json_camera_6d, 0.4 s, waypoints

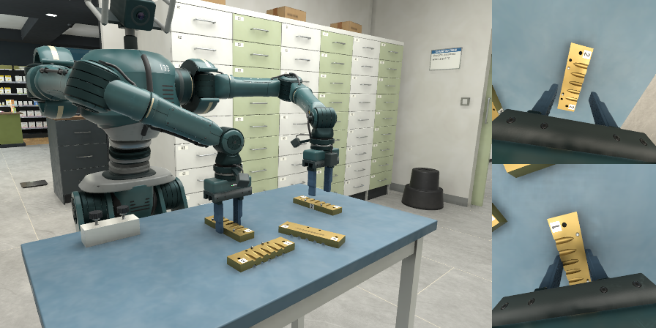R -43 150 822, 0 98 19, -78 12 -61, 42. L 218 75 989, 0 98 19, 77 -12 62, 60. Base. Camera 320, 0 -98 -19
{"right": {"position": [-0.043, 0.150, 0.822], "rotation": [0.624, 0.152, -0.766, -0.781, 0.118, -0.613], "gripper": 0.042}, "left": {"position": [0.218, 0.075, 0.989], "rotation": [-0.637, -0.148, 0.757, 0.771, -0.123, 0.625], "gripper": 0.060}, "base": [0.000, 0.000, 0.000]}

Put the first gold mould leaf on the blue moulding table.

{"right": {"position": [-0.043, 0.156, 0.823], "rotation": [0.624, 0.156, -0.765, -0.781, 0.109, -0.615], "gripper": 0.058}, "left": {"position": [0.211, 0.108, 0.999], "rotation": [-0.630, -0.149, 0.762, 0.777, -0.122, 0.618], "gripper": 0.060}, "base": [0.000, 0.000, 0.000]}
